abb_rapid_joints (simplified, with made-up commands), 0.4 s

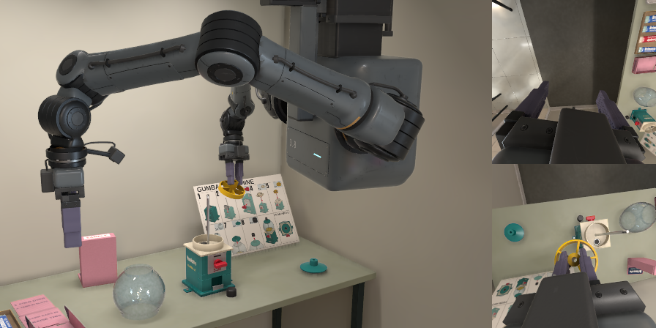R joints -11 119 -94 87 27 51 -4, 33 -696 338, 7 36 -93, 95 27 17, 23. L joints 118 9 -125 70 -71 36 149, 595 109 493, 0 0 -100, 0 -100 0, 94. Torso joints 638. Base. Camera 626 1193 864, -31 -92 -23, -95 31 1
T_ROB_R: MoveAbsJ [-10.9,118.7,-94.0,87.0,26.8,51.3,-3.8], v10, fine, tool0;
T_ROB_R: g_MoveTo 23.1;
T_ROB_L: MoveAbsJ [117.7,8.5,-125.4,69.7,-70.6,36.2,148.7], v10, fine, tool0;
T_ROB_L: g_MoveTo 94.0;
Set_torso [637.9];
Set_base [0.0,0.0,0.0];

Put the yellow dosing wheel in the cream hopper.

T_ROB_R: MoveAbsJ [2.5,121.5,-90.5,89.9,18.9,63.2,24.5], v300, fine, tool0;
T_ROB_R: g_MoveTo 0.2;
Set_base [-0.1,0.2,0.0];
